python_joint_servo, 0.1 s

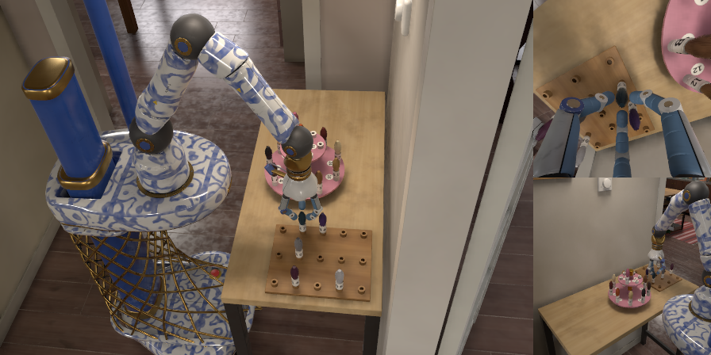R joints 1 24 -13 118 9 39 -54, 450 -84 915, 0 0 -100, 83 56 0, 26, tips 0 -21 147, 18 10 146, -18 11 147. Torso joints 540. Base. Camera 601 -1028 2070, -16 67 -73, 99 15 -9
arm.servo_j([0.021, 0.415, -0.228, 2.055, 0.149, 0.685, -0.938])
arm.gripper.move(0.026)
arm.move_thumb(0.000, -0.021, 0.147)
arm.move_index(0.018, 0.010, 0.146)
arm.move_middle(-0.018, 0.011, 0.147)
torso.move(0.540)
base.move(0.000, 0.000, 0.000)

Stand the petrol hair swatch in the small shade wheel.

arm.servo_j([0.029, 0.443, -0.219, 2.064, 0.161, 0.648, -0.947])
arm.gripper.move(0.018)
arm.move_thumb(0.000, -0.016, 0.147)
arm.move_index(0.014, 0.008, 0.146)
arm.move_middle(-0.014, 0.008, 0.147)
